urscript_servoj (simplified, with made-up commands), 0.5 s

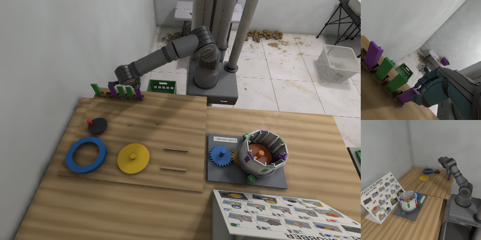R joints 11 35 -53 88 -5 87 117, 240 -351 943, 0 0 -100, -100 -2 0, 13, tips 13 27 105, 20 53 106, 5 52 105. Torso joints 479. Base. Camera 830 -87 1621, -53 -4 -85, -8 100 0
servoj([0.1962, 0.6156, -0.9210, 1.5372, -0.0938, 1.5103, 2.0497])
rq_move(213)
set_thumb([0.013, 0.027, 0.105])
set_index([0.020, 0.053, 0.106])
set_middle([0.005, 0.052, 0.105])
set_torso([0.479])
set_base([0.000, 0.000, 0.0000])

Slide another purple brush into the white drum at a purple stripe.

servoj([0.2001, 0.6193, -0.9188, 1.5318, -0.0903, 1.5110, 2.0477])
rq_move(255)
set_thumb([0.013, 0.030, 0.104])
set_index([0.020, 0.043, 0.106])
set_middle([0.005, 0.043, 0.105])
